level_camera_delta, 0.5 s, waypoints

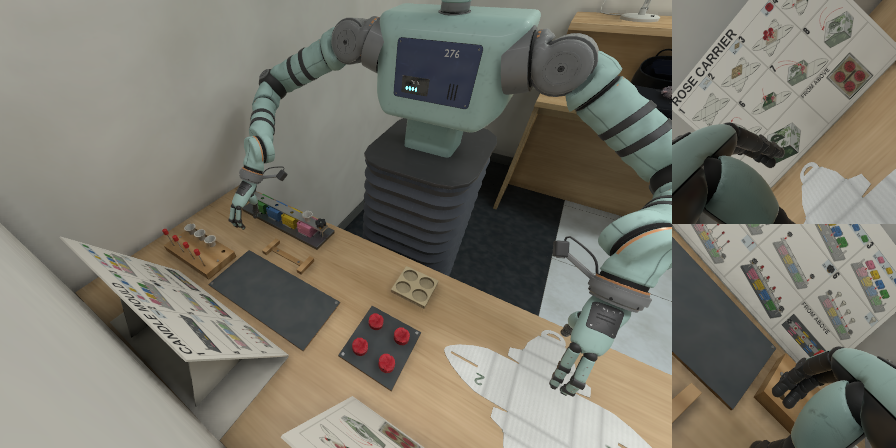R -271 573 652, -3 100 -2, -58 -3 -81, 39, tips 12 13 104, 20 65 105, 5 65 105. L 339 486 211, 0 100 0, 56 0 83, 81, tips 13 10 103, 18 -89 104, 3 -89 105. Base. Camera 1467, -2 67 74, 100 3 0

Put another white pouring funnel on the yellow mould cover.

R393521476501500497501t500499500m500500500 L500500500500500500500
